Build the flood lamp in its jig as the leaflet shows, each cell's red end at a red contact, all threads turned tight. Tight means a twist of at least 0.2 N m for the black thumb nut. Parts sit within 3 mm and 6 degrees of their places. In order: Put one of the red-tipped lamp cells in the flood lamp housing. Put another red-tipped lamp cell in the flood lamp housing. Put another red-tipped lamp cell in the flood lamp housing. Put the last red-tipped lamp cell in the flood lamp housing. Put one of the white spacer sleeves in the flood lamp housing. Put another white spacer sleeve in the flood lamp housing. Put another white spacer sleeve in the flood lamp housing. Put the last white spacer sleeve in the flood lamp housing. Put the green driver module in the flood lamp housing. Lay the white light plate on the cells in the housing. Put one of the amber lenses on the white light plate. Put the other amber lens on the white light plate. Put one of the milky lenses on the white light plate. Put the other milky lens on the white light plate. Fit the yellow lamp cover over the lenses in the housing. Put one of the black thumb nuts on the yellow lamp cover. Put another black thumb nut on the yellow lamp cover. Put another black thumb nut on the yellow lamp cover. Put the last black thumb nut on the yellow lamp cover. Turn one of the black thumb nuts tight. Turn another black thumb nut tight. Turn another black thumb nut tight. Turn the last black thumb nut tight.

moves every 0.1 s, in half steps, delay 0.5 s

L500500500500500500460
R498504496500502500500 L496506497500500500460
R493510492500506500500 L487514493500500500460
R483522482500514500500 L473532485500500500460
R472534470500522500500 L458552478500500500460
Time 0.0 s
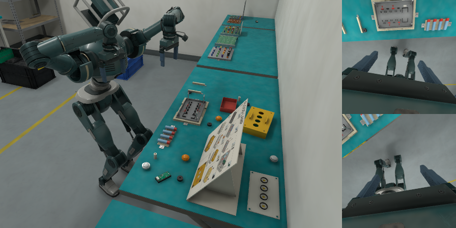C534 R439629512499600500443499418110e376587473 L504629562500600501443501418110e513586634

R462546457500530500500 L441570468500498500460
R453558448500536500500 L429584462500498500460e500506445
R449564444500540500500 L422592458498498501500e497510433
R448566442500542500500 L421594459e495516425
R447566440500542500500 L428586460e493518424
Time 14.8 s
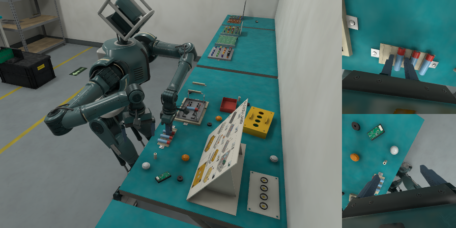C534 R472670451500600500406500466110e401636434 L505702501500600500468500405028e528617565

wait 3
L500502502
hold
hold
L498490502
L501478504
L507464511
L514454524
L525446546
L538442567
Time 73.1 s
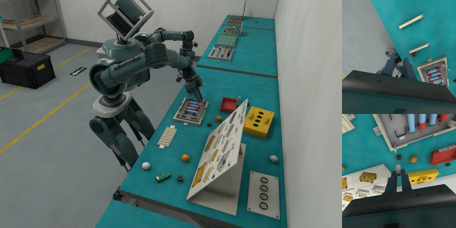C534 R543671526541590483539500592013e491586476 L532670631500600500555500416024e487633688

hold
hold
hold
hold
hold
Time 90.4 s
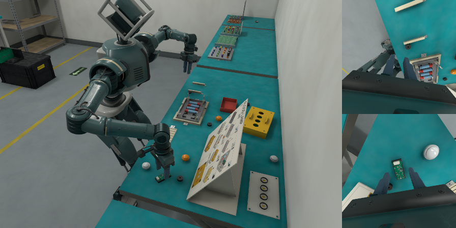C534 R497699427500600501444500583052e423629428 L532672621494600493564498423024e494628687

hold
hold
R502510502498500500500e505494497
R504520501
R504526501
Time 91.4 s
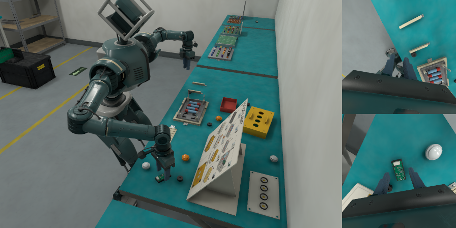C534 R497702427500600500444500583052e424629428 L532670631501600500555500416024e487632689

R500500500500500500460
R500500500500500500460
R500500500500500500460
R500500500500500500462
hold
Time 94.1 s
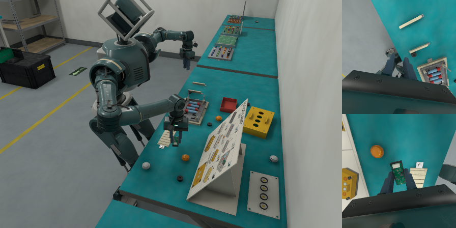C534 R512693474500600499400500503028e449628429 L532670631501600500555500416024e487632689

R533490601500452500500e582498562
R531490602502450500500e578498571
R531494602502450500500e569500570
R530500598500448500500e565500578
R529508594500448500500
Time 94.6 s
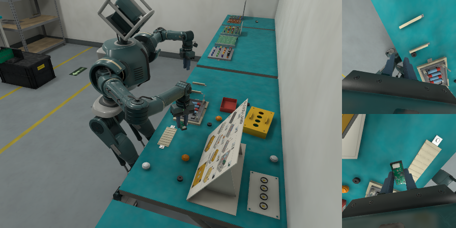C534 R520690501500600500409500459028e473627439 L532670631501600500555500416024e487632689

R524518577502450498500
R517526558502456498500
R512528534500468500500
R506526519500478500500
R502518508500486500500
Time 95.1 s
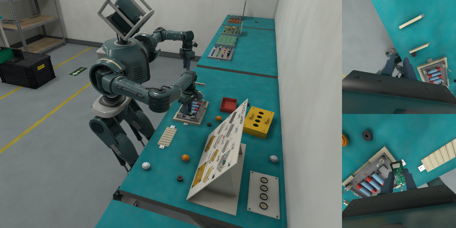C534 R529689528500600500438499422028e494626458 L532671631501600500555500416024e487632689

R500510502
R500504500500498500500
hold
hold
hold
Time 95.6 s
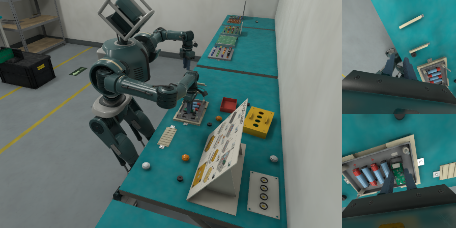C534 R532696539500600500465500406028e501630471 L532670631501600500555499416024e487632689

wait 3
R500510500500498500500
R498518500
R498522500500498500500
R500522500
R500518500
R500512500
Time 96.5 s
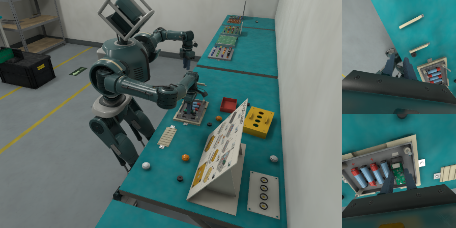C534 R532697539500600500467500406028e501631471 L532670631501600500555499416024e487632689

R500506500
hold
hold
R500504500
R500504500500500498510
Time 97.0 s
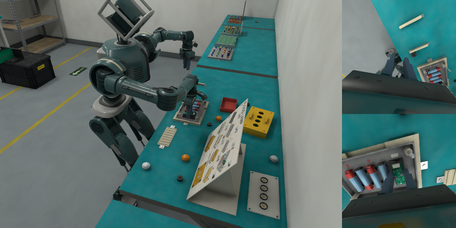C534 R532702539500600500468500405028e501633471 L532670631501600500555499416024e487632689

R500504500500500498505
hold
R500490500
R500478500
R500470500500506502500
R502468498501514504500
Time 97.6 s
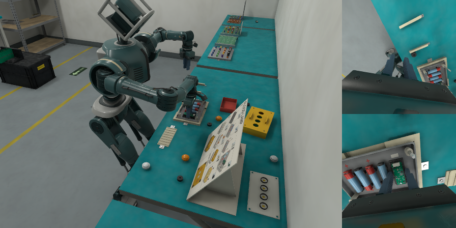C534 R532703539500600500469501405037e501634471 L532670631501600500555499416024e487632689

R507466494503528503500
R512460491503542505500
R521454485506556507500
R528450479506566509500
R535450474508568508500
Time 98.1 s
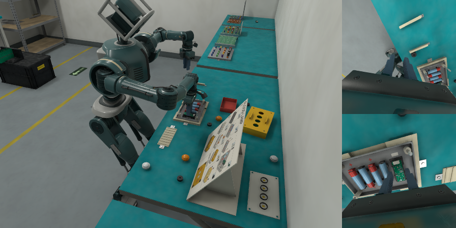C534 R532698539500600500466500406033e501632471 L532670631501600500555499416024e487632689

R539450473510568508500
R542452470512568506500
R544452469511566504500
R546452469511566504500
R548450469511564502500
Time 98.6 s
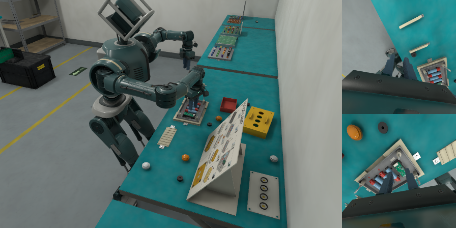C534 R537686535495600506426501432033e500628469 L532670631501600500555499416024e487632689

R552448466510562500500
R553446463510562500500
R555444463510560500500
R557442461510558498500
R560440458509556496500
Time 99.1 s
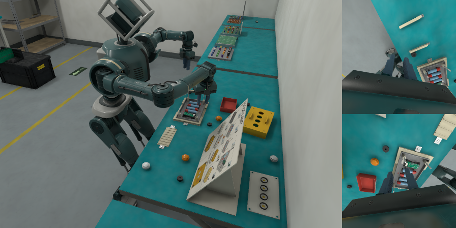C534 R549673527498598518401500488033e498624464 L532670631501600500555499416024e487632689

R560440458507556494500
R560442458507556494500
R558442458507558494500
R558444458506560492500
R556444459506560490500
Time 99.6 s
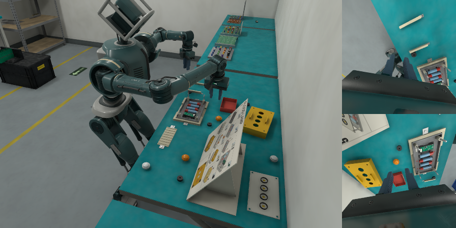C534 R564658517511596525410500543033e496618462 L532670631501600500555499416024e487632689

R554446459504560491500
R552450457504560491500
R545456465502554491500
R537464471501546494500
R526474480501532494500
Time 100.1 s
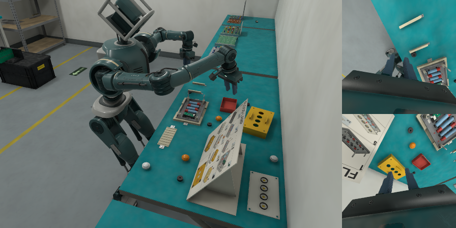C534 R580643505529594520445500583033e497610466 L532670631501600500555499416024e487632689

R517482486501522496500
R510490490500514498500
R505496495
hold
R502500498
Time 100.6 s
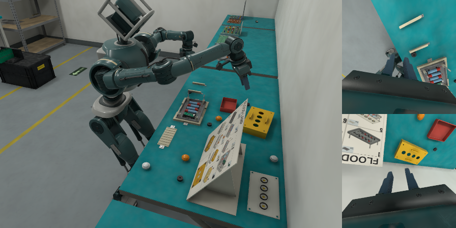C534 R592631496542591504490500600033e499603475 L532670631501600500555499416024e487632689

hold
hold
hold
R491502498500498500500 L498502511500496500518
R480506494500492502500 L495504524500490500500
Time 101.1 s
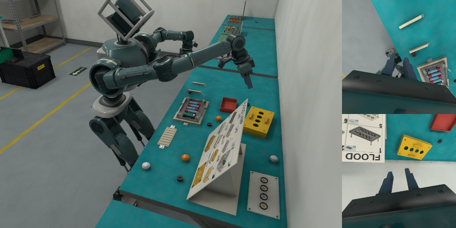C534 R594629494543590501498500600033e500602478 L532670631501600500555499416024e487632689

R460512486499482504500 L490506545500478500500
R441520483499474506500e462506424 L486508565500468500500
R423526476497466507500 L484512584500460500500e417520506
R411530471498460509500 L480514595500456500500e410502502
R405532468498458511500 L480512593500456500500e418484498
R403534469496456511500 L483510580500462500500e432476497
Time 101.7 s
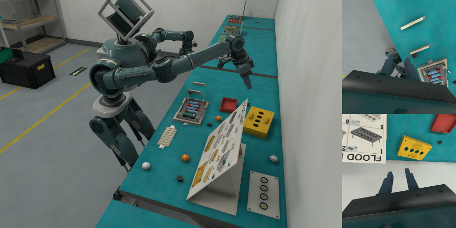C534 R592630494543590502496500600033e499602475 L532671634501600500558499418036e484633689

R403534469494456510500 L489508558502472500500e458484495
R400534467494456510500 L493506541502480500500
R402532467494456510500 L497504523500488500500
R402534467494456510500 L497502513
R402534467494456510500 L499500504500498500500
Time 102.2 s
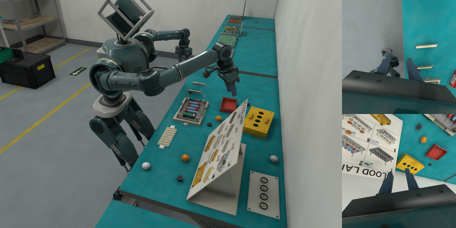C534 R572637487534593513465500594033e485606453 L527674655501600499583499444042e463636690

R402532465492456508500
R402532465492456508500
R401534463491456506500
R403534462491456506500
R403534462489456507500
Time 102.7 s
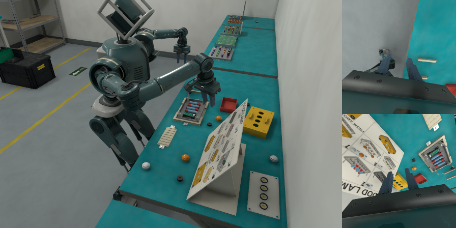C534 R545645479521596518431501573033e468612438 L525675665501600499591499458042e455634689

R406532464489456505500
R406532464490456502500
R405532462490458502500
R405532462488458503500
R406532464488458503500
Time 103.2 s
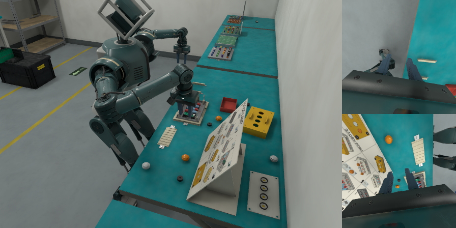C534 R519654469508598517408501540033e448618429 L525675665501600499591499459042e455634689

R408532463490458500500
R421528469492464500500e408518521
R435522474492470500500e425518523 Le502500500
R455516482494478499500
R470510486496486499500
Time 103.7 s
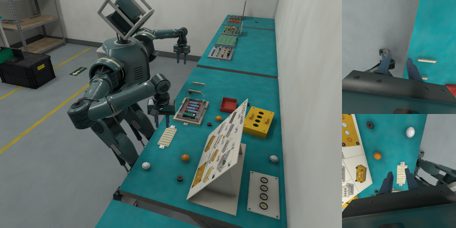C534 R494663460501600509400501501033e425623428 L525675665501600499591499459042e455634689

R482508492498492500500
R491504496498496502500
R496502499
R498500500500500500500
hold
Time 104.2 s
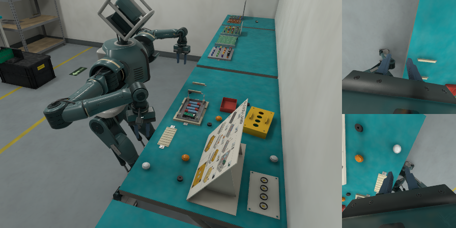C534 R474669452501600501404501470033e402627433 L525675665501600499591499459042e455634690

hold
R502498500
R502490500e502492500 L500490500e500490500
R500476500e500476500 L500474500e502474500
R500460500e500464500 L500460500e502460500
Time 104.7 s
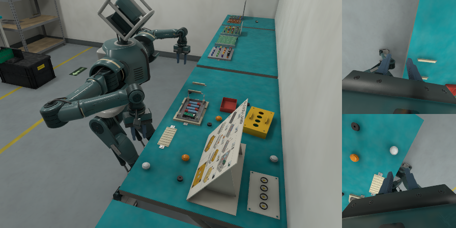C534 R471670451500600500406500466033e399628434 L525675665501600499591499459042e455634690

R500450500e502458500 L500450500e502454500
R500446500e502454500 L500448500e502454502
R500458500e500460500 L500458500e502460500
R500464500e500464500 L500464500e502464500
R500462500e500460500 L500462500e500462500
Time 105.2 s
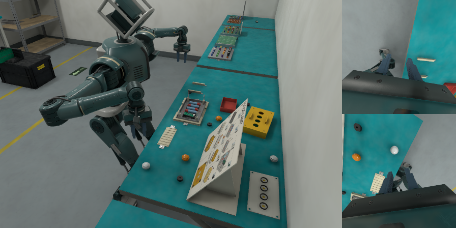C534 R472666451500600500406500467033e399626434 L525671665501600499591499459042e455632690

R500468500e498460500 L500468500e500462500
R500484500e496472501 L500484500e498472498
hold
R500500500 L500500500
hold
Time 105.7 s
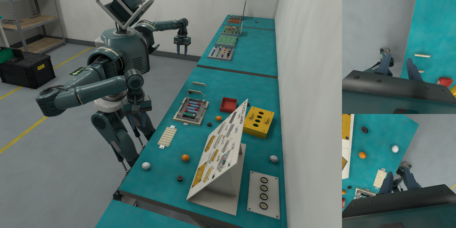C534 R472654451500600500406500467033e399615434 L525659665501600499591499459042e456621690

hold
hold
hold
L498500502498498502500
L493504504497496505500
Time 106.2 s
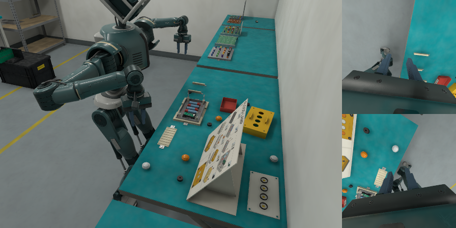C534 R472651451500600500406500467033e399609434 L525656665501600499591499459042e455615689

L489506505495494507500e494484499
Re500500500 L487508507494490510500e492476502
L484508510492486510500e492474500
L480508511491484512500e492474500
L478506513489482515500e487468497
L477506517487478515500e493466497
L478504519487476515500e489458496
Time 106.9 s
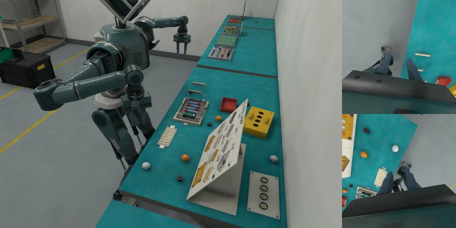C534 R472651451500600500406500467033e399608434 L524657666498600497592501461042e455614689

L476502522489472517500e493452495
L479498523489470517500e499450494
L481492527491466514500e500444492
L486490530493464514500e502440489
L491484531495462513500e509438488
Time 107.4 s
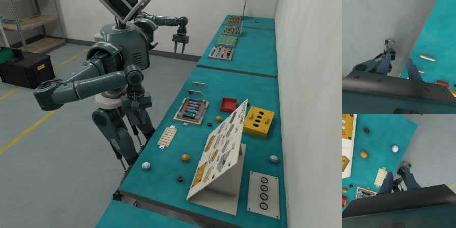C534 R472651451500600500406500467033e399609434 L519659669487598487597510476042e452606689

L495480534496462511500e511438485
L503478538498460509500e519438483
L509474541502460508500e527438482
L518470543503460505500e530438479
L524468544507460503500e536440478
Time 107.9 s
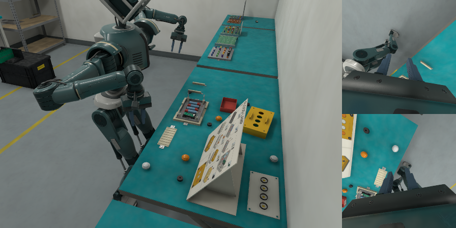C534 R471651451500600500406500467033e399609434 L514658676479594473597523503042e452592687

L531466546508462500500e541444474
L537464545510464500500e545448473
L543464544512466497500e547454473
L547464543513470495500e549458472
L550464540515472495500e553462470
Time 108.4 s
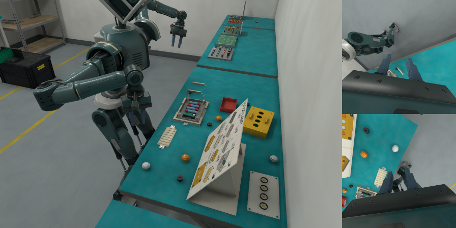C534 R472651451500600500406500467033e399609434 L515651686483592465588530537042e458575683

L553466535515476495500e553470472
L556470530513478493500e551476472
L555472526512480491500e550480474
L554474523513484493500e546484475
L551476519513488493500e544488478
